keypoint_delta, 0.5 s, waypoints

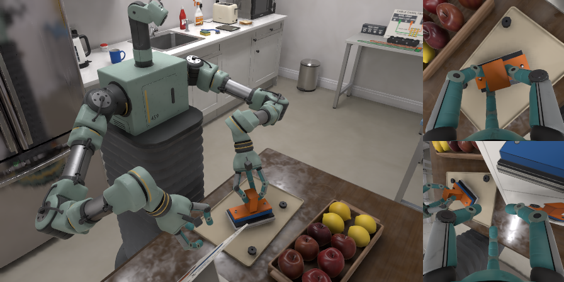R -37 639 557, 53 81 24, -74 58 -34, 50, tips 0 -33 147, 28 16 147, -29 16 147. L 130 700 746, 19 85 -49, -88 -8 -47, 24, tips 0 28 146, 17 -8 144, -8 -12 143. Base. Camera 798, 0 55 84, 100 1 0

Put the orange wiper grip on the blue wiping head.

R500500500497502499503497502t500500500i500500500m501500499 L484500495543502514509500511t500482492i498508497m495516498 B500500500
